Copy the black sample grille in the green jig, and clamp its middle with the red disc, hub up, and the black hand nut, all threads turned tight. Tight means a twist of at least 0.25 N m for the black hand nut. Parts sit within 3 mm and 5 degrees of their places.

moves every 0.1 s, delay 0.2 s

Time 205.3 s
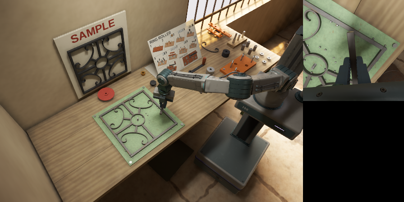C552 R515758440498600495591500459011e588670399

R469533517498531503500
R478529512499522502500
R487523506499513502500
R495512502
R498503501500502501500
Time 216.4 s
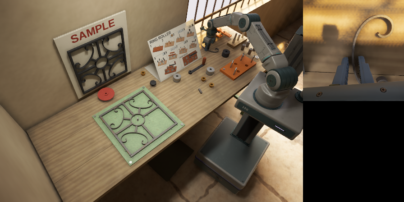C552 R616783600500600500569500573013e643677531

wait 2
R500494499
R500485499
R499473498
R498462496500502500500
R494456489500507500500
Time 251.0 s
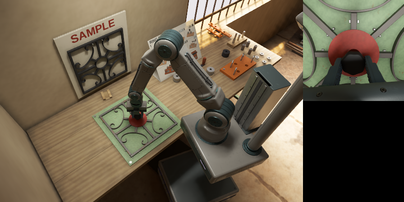C552 R482772431500600501598501478042e517633419

R501502500500559499500
R501502500500559499500
R501502499500559500500
R501502499500557500500
R501501499500545499500
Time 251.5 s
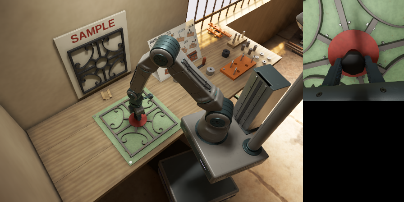C552 R482772431500600501528501404042e513633410

R501502499500530499514
R501502499500515500500
R501501500e500500503
Re502500504
hold
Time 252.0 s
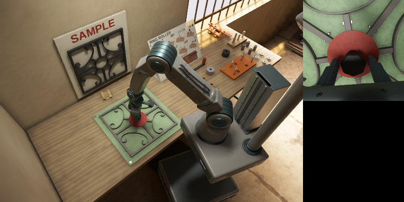C552 R482772431501600501480501402056e511634406

hold
hold
hold
R500500500500489500500
R500500500499476501500
R500500500499460501500
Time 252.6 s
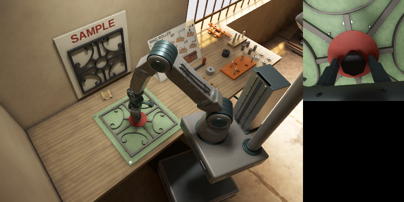C552 R482772431501600501482501402056e512634406

R500500501500449500500
R500500500500443500500
R500500500500442500500e508499521
R500500500500441500500
R500500500500442500500
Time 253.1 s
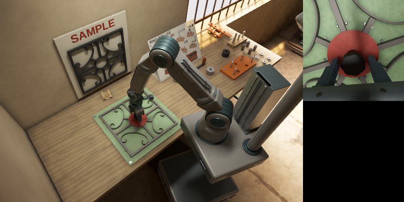C552 R482772431500600500559500420056e515633415

R500500499499442500500
R500500500499442500500
R500500501500442500500e509503522
R500500500500442500500
R500500500500442500500
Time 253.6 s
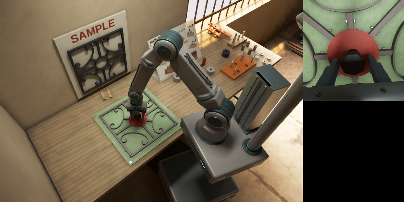C552 R482772431500600500599500512056e519634425

R500500500500442500500
R500500500500442500500
R500500500500442500500e511507524
R500500501500442499500
R500500500500442500500
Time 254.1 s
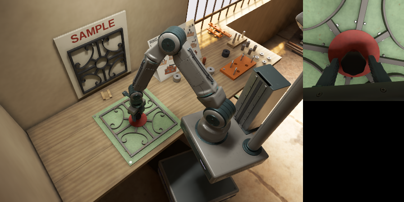C552 R482772431500600500539501592056e524636435

R500500500500442500500
R501500499500442500500e511511523
R500500500500442500500
R500500500500442500500
R500500500500442500500e510513520
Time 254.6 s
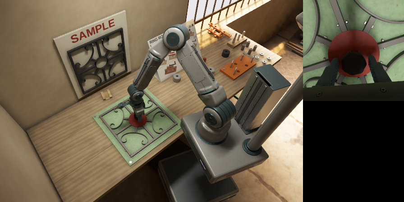C552 R482772430500600500440500580056e530641447

R500500500500442500500
R500500501500442500500
R499500500500441500500e509515518
R500500499500441500500
R500500500500444500500
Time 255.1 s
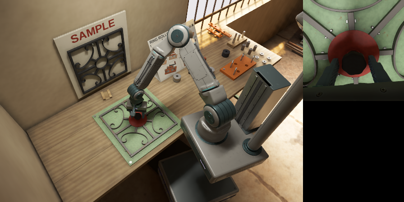C552 R482772431500600499401500488056e535648456

R500500500500456500500e505511511
R500500499500470500500
R500500500500485500500
hold
hold
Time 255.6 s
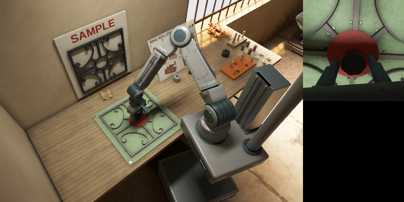C552 R482772430500600499438499422056e537653461

hold
R501500500500500500460
R500500500500500500460
R500500500500500500460
R500500500500500500490
